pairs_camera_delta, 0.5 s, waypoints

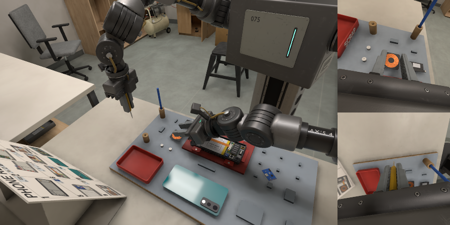R -139 -20 679, 11 75 65, 46 -62 64, 14. L 38 60 686, -67 13 73, 53 -59 60, 31. Camera 552, -10 -75 -65

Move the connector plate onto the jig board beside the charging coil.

R: position x=+0 y=+0 z=+0 grip=-13 | L: position x=+142 y=+20 z=-65 rotation rx=-2.3 ry=+3.2 rz=-2.4
